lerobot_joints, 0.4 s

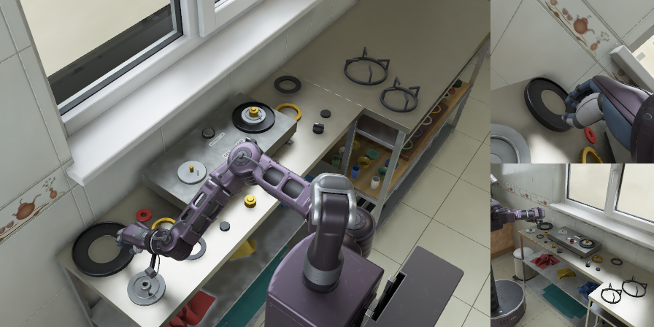R joints 86 14 -118 96 11 -66 111, 582 44 60, 43 6 -90, 89 14 43, 17, tips 13 25 104, 20 54 106, 5 54 105, -8 34 56, -18 33 50. Torso joints 621. Base. Camera -134 456 1232, 41 -53 -74, -79 -62 0
{"j1.pos": 85.9, "j2.pos": 14.4, "j3.pos": -118.5, "j4.pos": 96.3, "j5.pos": 11.4, "j6.pos": -66.4, "j7.pos": 110.8, "grip.pos": 21, "thumb_x.pos": 12.6, "thumb_y.pos": 24.6, "thumb_z.pos": 104.2, "index_x.pos": 19.7, "index_y.pos": 54.0, "index_z.pos": 105.7, "middle_x.pos": 5.4, "middle_y.pos": 54.2, "middle_z.pos": 105.3, "ring_x.pos": -8.3, "ring_y.pos": 33.8, "ring_z.pos": 55.8, "little_x.pos": -18.2, "little_y.pos": 32.8, "little_z.pos": 50.3, "t1.pos": 620.7, "forward.pos": 0.0, "left.pos": 0.0, "turn_left.pos": 0.0}

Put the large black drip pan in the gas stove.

{"j1.pos": 83.5, "j2.pos": 12.8, "j3.pos": -120.3, "j4.pos": 93.1, "j5.pos": 7.7, "j6.pos": -64.2, "j7.pos": 112.8, "grip.pos": 22, "thumb_x.pos": 12.1, "thumb_y.pos": 24.0, "thumb_z.pos": 104.7, "index_x.pos": 19.7, "index_y.pos": 54.0, "index_z.pos": 105.7, "middle_x.pos": 5.4, "middle_y.pos": 54.2, "middle_z.pos": 105.6, "ring_x.pos": -8.4, "ring_y.pos": 33.8, "ring_z.pos": 55.2, "little_x.pos": -17.8, "little_y.pos": 32.9, "little_z.pos": 49.8, "t1.pos": 620.0, "forward.pos": 0.0, "left.pos": -0.2, "turn_left.pos": 0.0}
